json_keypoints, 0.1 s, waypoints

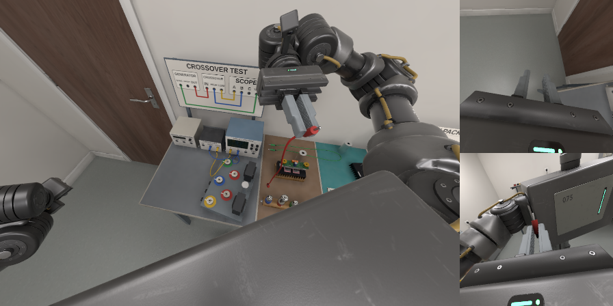R 239 -196 1443, -96 24 -14, 25 97 -1, 10. L 452 429 1149, 47 38 -79, 62 -78 -1, 26. Base. Camera 119 -24 1620, 54 -20 -82, -34 -94 0
{"right": {"points": [353.9, -225.4, 1460.0, 235.0, -211.0, 1442.9, 242.5, -181.4, 1442.8]}, "left": {"points": [395.0, 382.8, 1244.5, 466.0, 410.5, 1149.0, 437.2, 447.0, 1149.5]}, "base": [0.0, 0.0, 0.000]}

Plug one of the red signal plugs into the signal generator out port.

{"right": {"points": [354.1, -225.0, 1460.2, 236.4, -206.2, 1442.8, 241.4, -186.3, 1442.7]}, "left": {"points": [394.3, 382.5, 1244.3, 465.4, 410.3, 1148.8, 436.6, 446.8, 1149.3]}, "base": [0.0, 0.0, 0.171]}
